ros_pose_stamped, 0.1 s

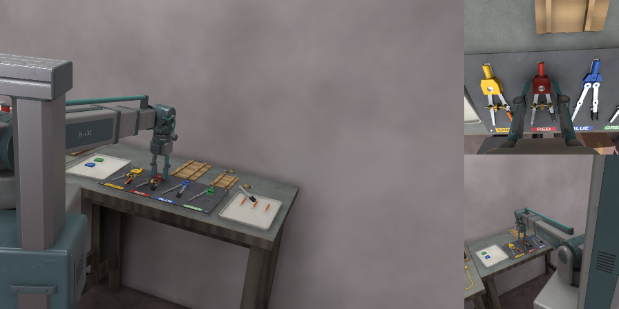R 613 -308 41, 4 -2 -100, -43 -90 0, 33. Base. Camera -797 -334 607, 94 -16 -31, -12 -98 13
pose: {position: {x: 0.6132, y: -0.3085, z: 0.0413}, orientation: {x: 0.975, y: -0.220, z: 0.022, w: 0.004}}
gripper: {position: 0.0327}
base: {forward: 0.0000, left: 0.0000, turn_left: 0.000}

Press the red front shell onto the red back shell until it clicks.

pose: {position: {x: 0.6132, y: -0.3085, z: 0.0373}, orientation: {x: 0.975, y: -0.220, z: 0.023, w: 0.004}}
gripper: {position: 0.0231}
base: {forward: 0.0001, left: 0.0001, turn_left: 0.000}
